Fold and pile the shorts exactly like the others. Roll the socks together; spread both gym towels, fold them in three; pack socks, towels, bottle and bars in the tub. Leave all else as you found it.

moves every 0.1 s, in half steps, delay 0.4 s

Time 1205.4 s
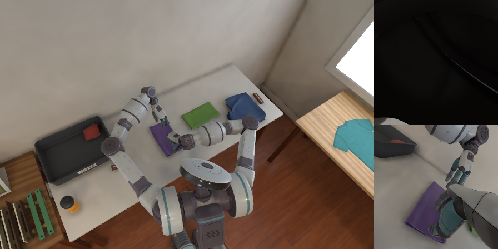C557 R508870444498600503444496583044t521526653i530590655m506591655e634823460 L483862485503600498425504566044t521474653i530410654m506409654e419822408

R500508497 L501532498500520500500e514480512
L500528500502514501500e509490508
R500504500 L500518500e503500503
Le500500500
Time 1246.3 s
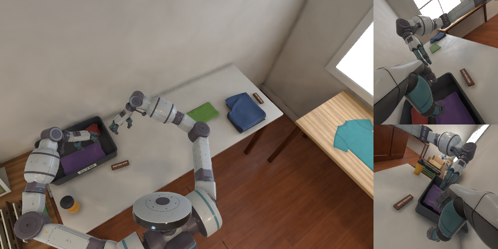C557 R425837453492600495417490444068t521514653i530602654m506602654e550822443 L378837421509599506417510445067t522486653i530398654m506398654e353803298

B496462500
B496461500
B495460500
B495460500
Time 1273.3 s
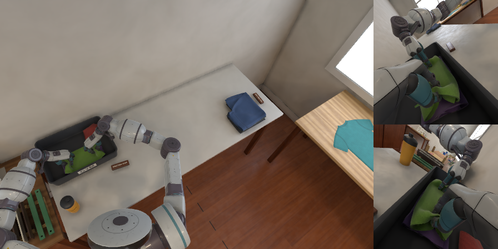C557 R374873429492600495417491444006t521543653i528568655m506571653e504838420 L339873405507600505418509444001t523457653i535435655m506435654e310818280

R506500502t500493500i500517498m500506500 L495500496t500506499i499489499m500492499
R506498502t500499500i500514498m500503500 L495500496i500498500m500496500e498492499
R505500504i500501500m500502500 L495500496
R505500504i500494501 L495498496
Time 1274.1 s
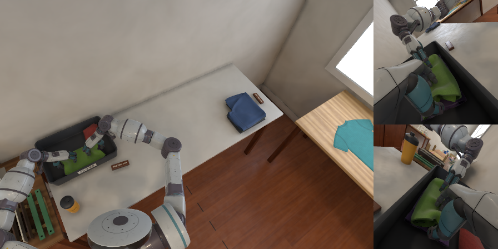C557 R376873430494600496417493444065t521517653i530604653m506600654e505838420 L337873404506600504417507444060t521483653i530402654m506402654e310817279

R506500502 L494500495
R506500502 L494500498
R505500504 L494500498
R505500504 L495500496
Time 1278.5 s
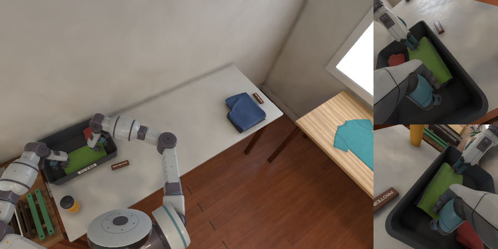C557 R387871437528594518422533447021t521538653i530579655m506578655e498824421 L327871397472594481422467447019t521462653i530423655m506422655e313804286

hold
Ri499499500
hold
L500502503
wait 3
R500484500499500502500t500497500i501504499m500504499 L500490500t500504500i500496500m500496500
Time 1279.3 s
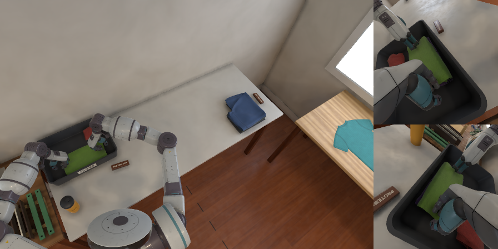C557 R387871437528594519422534448021t521537653i529578655m506579655e498824421 L327871396472594481422466447019t521462653i530422655m506422654e313803286

R500466500497502503500t500493500i501509499m500508499e503482503 L500480500501500498500t500507500i500493500m500493500
R500444500496502505500t500490500i501512499m500513499e509474502 L503466500504500495500t500510500i500490500m500490500
R501428498495504509500t500489500i500511500m500511500e510472503 L503458500504500495500t500511500i500489500m500489500e499484492
R501426498494506510500t500489500i500510501m500510501 L501448498504500493500t500511500i500489500m500489500e499480492
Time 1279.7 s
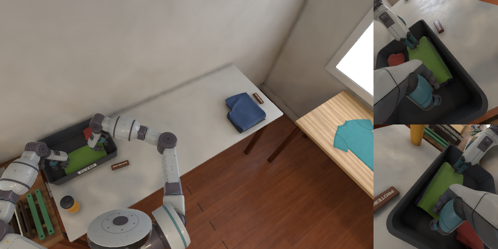C557 R387871437528594519422534448021t521537653i529578655m506579654e498824421 L327871397472594481422466447020t521462653i530422655m506422654e313803286

R506436500494510510500t500492500 L501446498504500493500t500511500i500489500m500489500e499482492
R507452498495520509500 L500444500505500491500t500511500i500490500m500489500e498488487
R510462495497528510500 L501446498505500491500t500511500i500489500m500489500e498488487
R518472492498532509500 L502446491505496491500t500511500i500489500m500490500e494486479
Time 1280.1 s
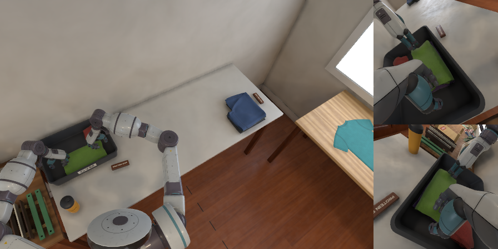C557 R387859437523596515419528448045t521526653i530591654m506592654e500819421 L327864397474595483421469447043t521474653i530410655m506410654e313801285

R523470491498532509500 L506440487506494492500t500511500i500489500m500490500
R527476487498532509500 L511440478505494491500t500511500i500490500m500489500
R529476485497532510500 L513440472505496491500t500509500i500492500
R530482486498532509500e561492497 L516446466505494491500e488484458
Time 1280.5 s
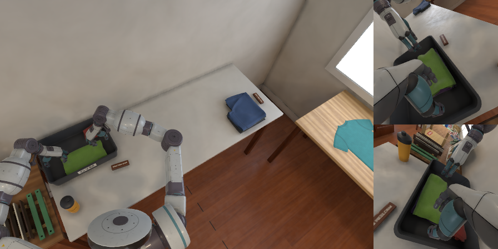C557 R388849436518598509410521461056t521520653i530596655m506596654e506816422 L328852397481597487419477445071t521487653i530396655m506396654e313798283

R531488485498532509500e563492494 L516452463506494492500e491486453
R531490482498532509500e562496492 L517462462506494492500m500499500e492492454
R531494482498532509500e559500493 L518474460505494491500
R530496483499532507500 L520484462504494493500
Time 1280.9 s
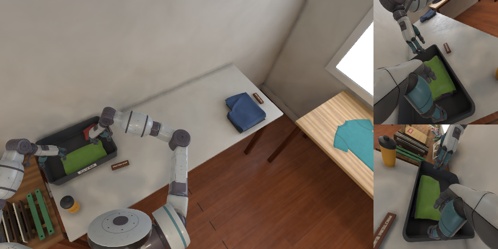C557 R394844432514599504402514484056t521520653i530596655m506596654e517815422 L331839392487599491421484441096t521500653i530384655m506384654e311796276

R527498484500534506500 L521490460502492494500
R528502482502534507500 L524494457503492497500
R528502482503532505500 L523494454503492497500
R530502481502532504500 L527496450503492497500e494502442
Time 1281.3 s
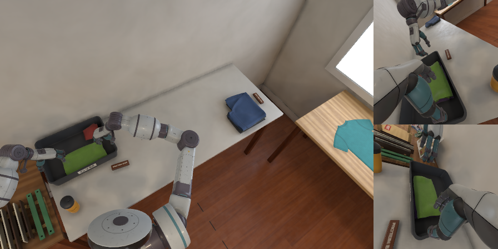C557 R401842429508600500401508508056t521520653i530596655m506596654e530814421 L335832384493600495423491437098t521502653i530383655m506383654e309794265

R530504481502532504500 L529496448501492496500e496502444
R531506479503532503500 L528496445501492496500e497504442
R531510479503532503500 L530498447503492497500e498506441
R529508478503534505500 L530496447504492495500e499508439
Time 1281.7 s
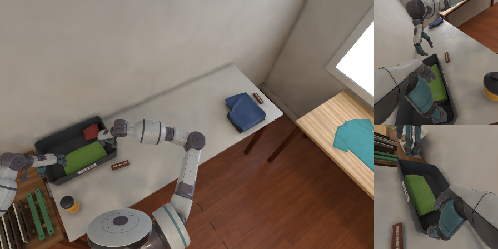C557 R406842425503600500405503532056t521520653i530596655m506596654e540814419 L340830374495600497427494432098t521502653i530383655m506383654e307795255

R531510476503534505500 L530498444502492494500e501510440
R529510478503532503500 L530498444501492496500e503510442
R528512477503532503500e510496498 L530498447503492497500e503508442
R526514475503532503500e507494498 L530498449503492497500
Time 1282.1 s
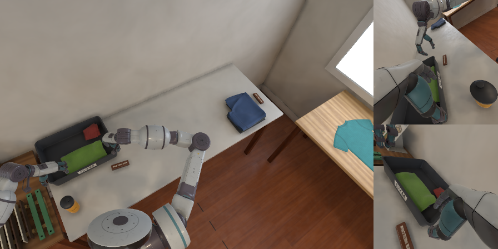C557 R412843422501600501414500552056t521520653i530596655m506596654e547813417 L346830364497600498430496428098t521502653i530383655m506383654e307795242

R526514475503532503500 L527498450503492497500
R524522475503534503500 L526506451501492496500
R522528474502534501500 L525512455500494497500
R518544476503530500500 L521520463501496498500
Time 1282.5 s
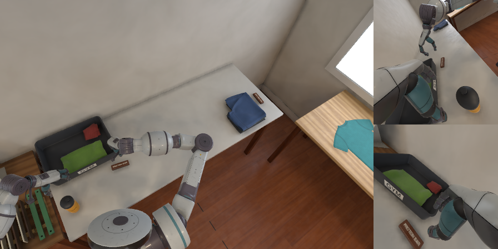C557 R419846416497600504432495573056t521520653i530596655m506596654e551813416 L354829351499600501435500424098t521502653i530383655m506383654e307798229

R514556478501524498500e481518507 L519526469501496498500
R510554482501518498500e482516506 L512524476
R508538488501514498500 L509518484498498499500
R505522494
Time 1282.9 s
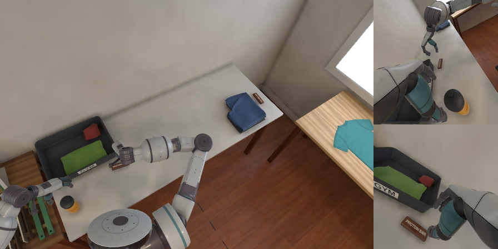C557 R424851411495600507453492588056t521520653i530596655m506596654e551814416 L359831341501600502439502420098t521502653i530383655m506383654e309800218

L503504497
hold
hold
R500506500 L500504500
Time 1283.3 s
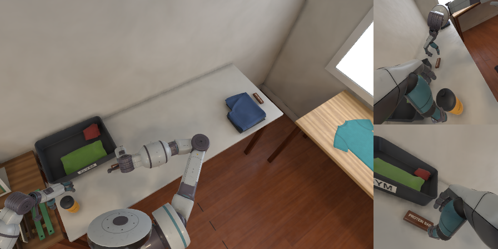C557 R427861408496600508464491593056t521520653i530596655m506596654e548818417 L362835337501600502441502419098t521502653i530383655m506383654e310803212

R500512500 L500510500
R502518501 L500520497
R502522501 L500526494
R502528501 L500530494
R502532501 L500534497
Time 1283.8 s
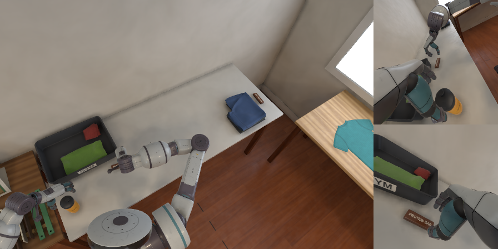C557 R427861408497600508464491593056t521520653i530596655m506596654e548819417 L362836337501600502441502419098t521502653i530383655m506383654e310803212

R502534501 L500536497
R500534500e501510498 L500536500e502504491
R501534498 L500536500
R500532500 L500534500
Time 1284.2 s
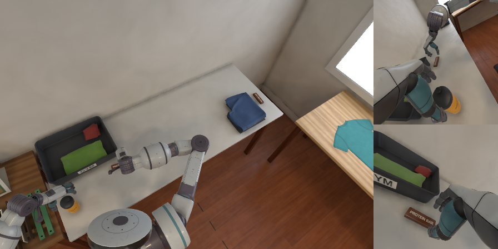C557 R427866408497600508464491593056t521520653i530596655m506596654e548821417 L362841336501600502441502419098t521502653i530383655m506383654e310805210

R500530500 L500532500
R500526500 L500528500
R500520500 L500522500
R500514500 L500514500
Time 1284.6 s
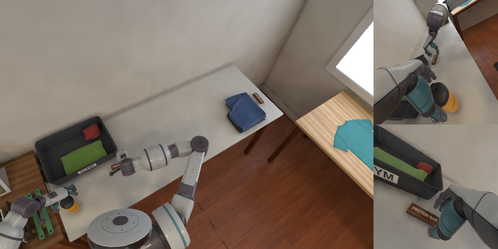C557 R427873408497600508464491593056t521520653i530596655m506596654e549824416 L362849336502600502441502419098t521502653i530383655m506383654e310807209

L500506500
hold
hold
Rt500503500i500498500m500498500 Lt500499500m500502500
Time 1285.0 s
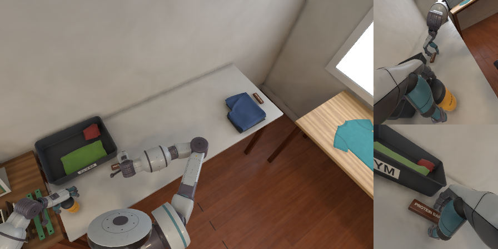C557 R427879408497600508464491593056t521520653i530596655m506596654e549827416 L362855336502600502441502419098t521502653i530383655m506383654e310809209

Rt500506500i500494500m500495500 Lt500495500i500504500m500506500
Rt500509500i500491500m500492500 Lt500492500i500507500m500509500
Rt500510500i500490500m500490500 Lt500490500i500510500m500510500
Rt500503500i500494500m500495500 Lt500489500i500510500m500510500
Rt500503500i500496500m500495500 Lt500489500i500510500m500511500
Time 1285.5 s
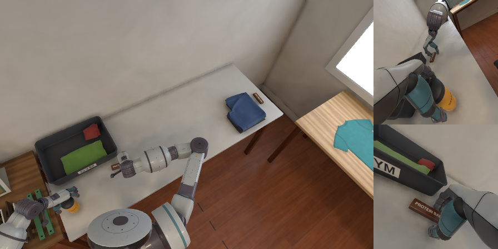C557 R427880408497600508464491593053t521521653i530595655m506595654e549828416 L362856336502600502441502419097t521501653i530383655m506384654e310809208

Rt500499500i500499500m500499500 Lt500490500i500510500m500511500
Rt501507498i500494498m500498499 Lt500491500i500509500m500505500
Rt501515496i499490497m500496498 Lt500503500i500505500m500501500
Rt501516496i499489497 Lt500497500m500502500
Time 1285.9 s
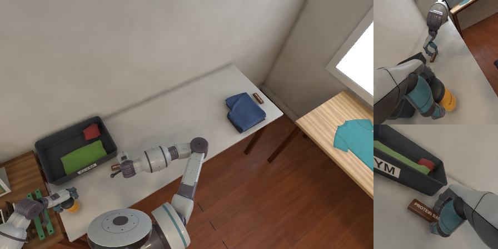C557 R427880408497600508464491593036t521530653i530585655m506586654e549828416 L362856336502600502441502419073t521489653i530395655m506396654e310809208

Rm500495499 Lt501487499i500508499m500505499
Lt502475496i499514497m500508498
Rt502514497m500496499 Lt502474496i499516497m500508498
Rt502513497i500490498 Lt502473496i499518497m500511498
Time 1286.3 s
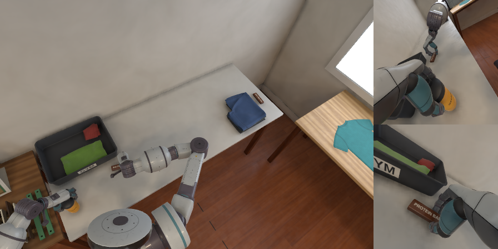C557 R427880408497600508464491593032t521532652i530583654m506584654e549828416 L362856336502600502441502419063t521486654i530402655m506403654e310809208

Ri500491498 Lt501476496i500517497m501510498
Rt501512498m500497499 Lt501477497i500516498
Ri500492498 Lt501479497i500515498m501509499
Rt501511498 Lt501480497i499514498m500508499
Rt501510498i500493498m500498499 Li499513498
Rt501509498 Lt501481497
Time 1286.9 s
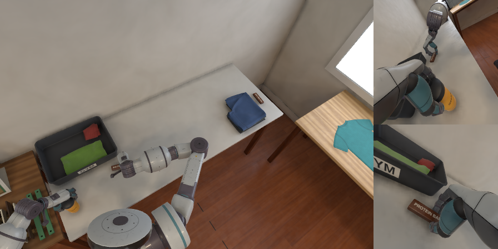C557 R427880408497600508464491593031t521532652i530583654m506583654e549828416 L362856336501600502441502419059t521483653i530403655m505404654e310809209

Ri500494499 Lt501482498i500512499
Rt501508499 Lm501507499
Lt500483498
Li499511498
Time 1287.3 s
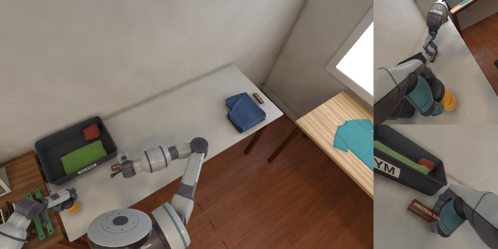C557 R427880408497600508464491593032t521531653i530583654m505584654e549828416 L362856336501600502441502419059t521483653i530403655m505404655e310809209

hold
Rt501507498i500495499m500498500 Lt501484498
Rm500499500
Rt500506499
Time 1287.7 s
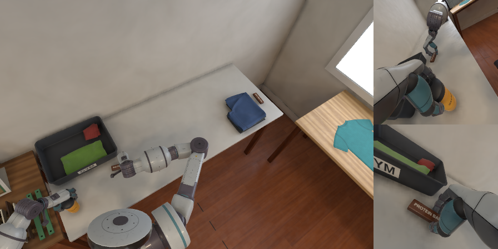C557 R427880408497600508464491593032t521531653i530583655m505584654e549828416 L362856336502600502441503419059t521484653i531403655m506404655e310809208

hold
Rt501508499 Lt501482498
Rm500498499
Ri500493498m500497499
Ri500494499
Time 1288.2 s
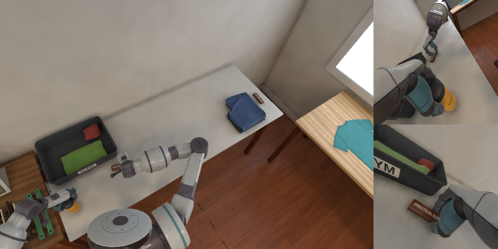C557 R427880408497600508464491593032t521531653i530583655m505584654e549828416 L362856336502600502441503419059t521484653i530403654m506405655e310809208

Rt501509498i500493498 L500498500t501479497i499513498m500508498
R500496500t501515497i499490498m501495499 L500488500t502473496i499517498m500510498
R501492498 L500476500t502472496
R501486498t501516497i499489498 L500458500i500517497
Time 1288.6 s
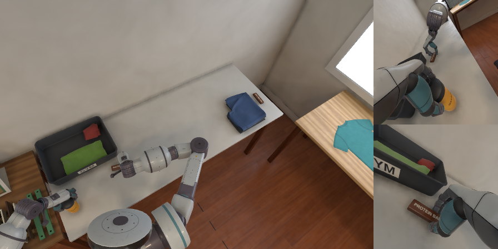C557 R427880408497600508464491593032t521531653i530583654m505584654e549828416 L362856336502600502441503419059t521484653i530403654m506405655e310809208

R501480498t501515497 L500444500m501510497
R501474498t501513497i500491498m500496499e499482502 L499434502e503478505
R501472498t501511497i500492498 L498430506
R502472501t501510498i500493498m500497499 L493424515
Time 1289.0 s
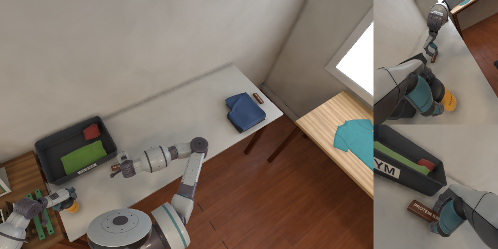C557 R427879408497600508464491593031t521531653i530583655m506583654e549827416 L362853336502600502441502419059t521483653i530403655m505405655e310808209

R502472501t501509498i500494498 L484424525
R500472500 L477430536
R500472500 L472442542e493472542
R500472500t502511497i500493498 L472460545e495472540
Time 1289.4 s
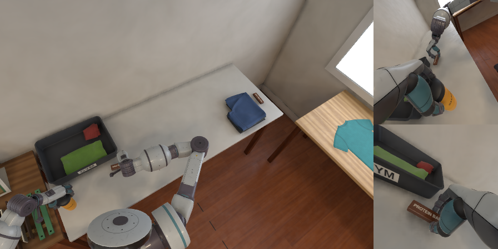C557 R427874408497600508464491593032t521531653i530583655m506583654e549824416 L362839337502600502441503419059t521484653i531404655m506405654e310805210

R500472500t502512497 L471478546
R498472499t502513497i500492498 L468490549
R497472500t501515497i500490498m500496499 L466494552
R496472502t502516497m500495499 L465494557
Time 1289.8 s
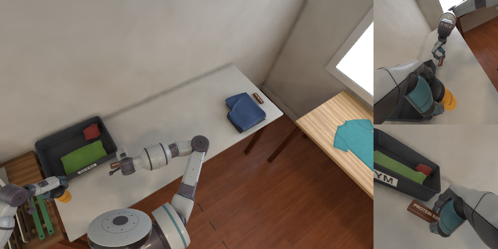C557 R427868408497600508464491593032t521531653i530583655m506583654e549822416 L356825344502600502441503419059t521484653i531404655m506405654e309799218

R494470500500498500500e496480502 L462494560e498490551
R493468499t502515497 L461494564e498486548
R492468501t501513497m500496498 L461494564e499490557
R492470501500498500500t501512498i499492498 L460494566e500490558
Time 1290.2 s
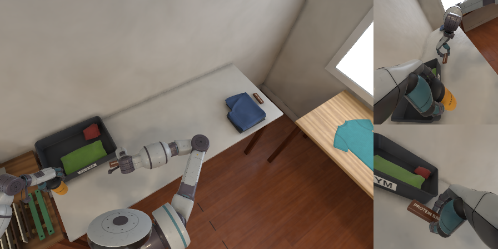C557 R427862408497600508464491593031t521531653i530583655m506583654e548820417 L349824355502600501441502419059t521484653i531404655m506405654e307797228

R489470501t501511498m500497499 L458498567e502492557
R489472501t501510498i499493498 L460498566e503492561
R489474501 L460498563e504494556
R487476502499498502500t501510498 L461498561e506494558
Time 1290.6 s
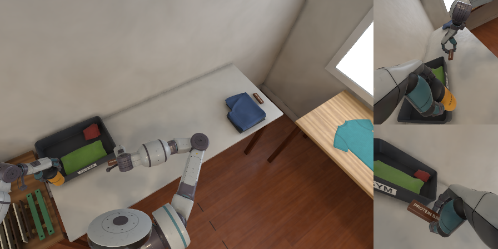C557 R425855408497600508463491593031t521531653i530583655m506583654e546816417 L341823369502600501441502419059t521484653i531404655m506405654e307795240

R486480501 L461498561e507496559
R486484501500498500500 L462498563e509498560
R486488501 L461502564e512496560
R486488504502498501500 L458504564e514498564
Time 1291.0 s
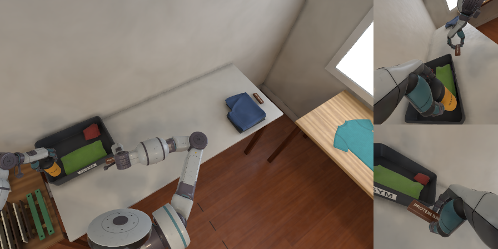C557 R423850408497600508462491592032t521531653i530583655m506583654e544813418 L332823383502600502441502419059t521484653i531404655m506405654e307793252

R485490505 L460504563e515504565
R482488506500498500500 L461502561e518500565
R480490504500498500500 L461504561e521498568
R479490506 L462506560e524500565
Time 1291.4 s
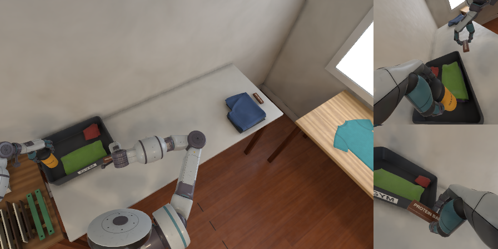C557 R420846409497600508461492592032t521531653i530583655m506583654e541811419 L323823396502600502441503419059t521484653i531404655m506405654e309793266

R478494507500498500500 L466510555e524506565
R477494509 L466510552e525508566
R475490510500498503500 L467510551502500501500e529502567
R475494510 L468528549e531510566
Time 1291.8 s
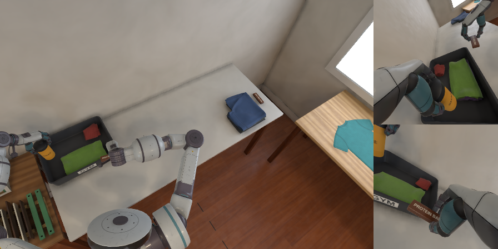C557 R416844410496600508460491591032t521531653i530583655m506583654e537810419 L314824410502600502441503419059t521484653i531404655m506405654e313793281

R472494511500498500500 L470540548
R470496511500496500500 L476554537
R470496514 L482562524
R472496511 L491558511
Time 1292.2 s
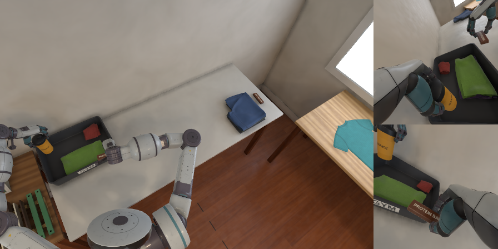C557 R411843412496600508459491591032t521531653i530583655m506583654e533810420 L306828421502600502441503419059t521484653i531404655m506405654e319795295

R477496509 L499550502
R482498506502498501500 L501538498e492518494
R489498504 L503526500e495508496
R496500502 L503512500500500500500e498502496
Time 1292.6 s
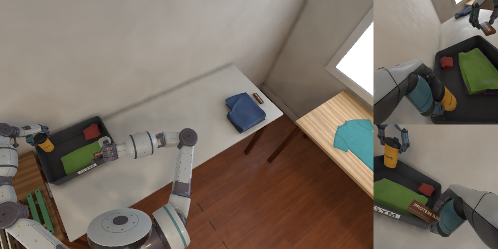C557 R405842414496600507457492590032t521531653i530583655m506583654e528809421 L302838428502600502441503419059t521484653i531404655m506405654e324800306

hold
hold
hold
hold
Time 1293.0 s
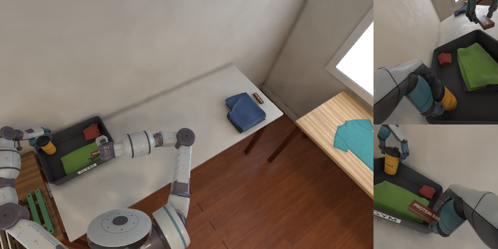C557 R400842416496600508456491590032t521531653i530583655m506583654e524810421 L302848428502600502441503419059t521484653i531404655m506405654e323805306

hold
Lt503472495i499517497
R500498500 L500494497
hold
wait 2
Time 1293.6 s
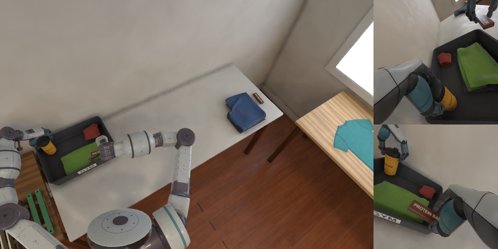C557 R401842416496600508456491590032t521531653i530583655m506583654e524810421 L302848428502600502441503419059t521484653i531404655m506405654e322805306

L502506501
L500512500
L500514500
L500512500
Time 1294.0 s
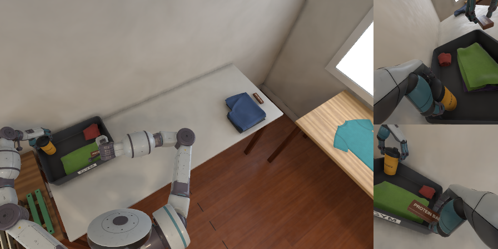C557 R400842416496600508456491590032t521531653i530583655m506583654e524810421 L301848428502600502441503419059t522484653i530404655m506405654e322805305

L501510498
L501508498
L501504498
L500504500
